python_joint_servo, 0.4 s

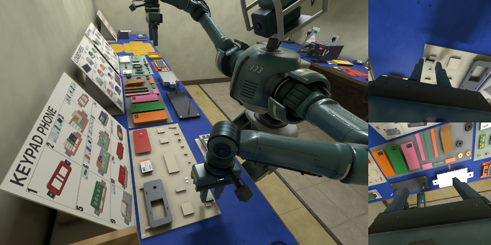R joints 152 49 -131 83 -55 105 -156, 433 -348 280, 0 0 -100, 0 -100 0, 110. L joints 117 73 -117 110 -83 86 -56, 406 360 31, 0 -1 -100, 100 -3 0, 30. Torso joints 245. Base. Camera 580 596 480, -27 -76 -59, -95 30 5
right.servo_j([2.647, 0.847, -2.292, 1.444, -0.959, 1.827, -2.717])
right.gripper.move(0.110)
left.servo_j([2.044, 1.268, -2.050, 1.924, -1.442, 1.500, -0.983])
left.gripper.move(0.030)
torso.move(0.245)
base.move(0.000, 0.000, 0.000)

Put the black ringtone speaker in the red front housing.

left.servo_j([2.033, 1.270, -2.053, 1.930, -1.453, 1.486, -0.984])
